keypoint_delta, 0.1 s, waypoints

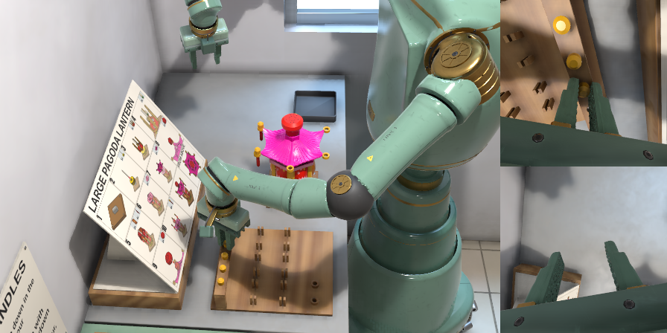R -164 956 1372, -8 96 26, 96 0 29, 50. L -114 1151 933, -1 100 1, -82 -1 57, 14. Base. Camera 1220, -4 70 71, 100 5 0

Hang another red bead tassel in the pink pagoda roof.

R501500499499500501498500503 L500489500510499492488499507 B500500500
